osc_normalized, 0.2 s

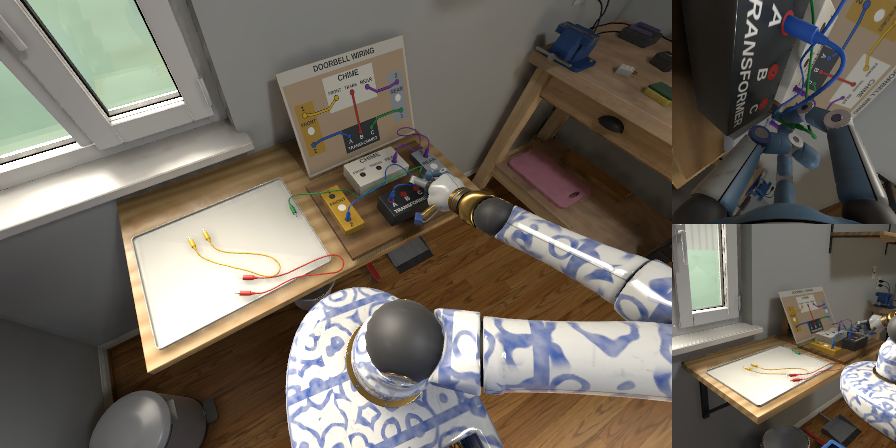R 418 -268 945, 87 2 -49, 49 -10 86, 18, tips 0 28 102, 11 1 139, -9 6 138. Base. Camera 6 126 1538, 51 -19 -84, -35 -94 0

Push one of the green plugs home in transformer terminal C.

[0.000, 0.000, 0.052, 0.000, 0.000, 0.000, 0.96, 0.000, 0.000, 0.000, 0.000, 0.000, 0.000, 0.000, 0.000, 0.000, 0.000, 0.000, 0.000]
